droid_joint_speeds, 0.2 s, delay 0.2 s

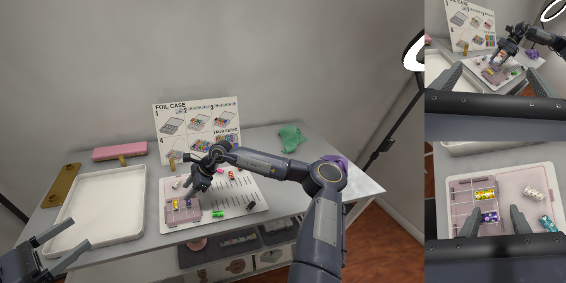R joints 33 67 75 92 123 -62 -38, 509 -25 831, 2 58 -81, 100 -5 0, 48. L joints 59 3 4 131 67 85 45, 340 254 967, 63 -78 -7, -74 -62 25, 110. Torso joints 387. Base. Camera 56 -19 1414, 77 -18 -61, -23 -97 0

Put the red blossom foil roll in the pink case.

[0.37, 0.04, 0.16, -0.38, 0.04, -0.33, -0.42, 0.50, 0.00, 0.00, 0.00, 0.00, 0.00, 0.00, 0.00, 0.00, 0.000, 0.000, 0.000, 0.00]
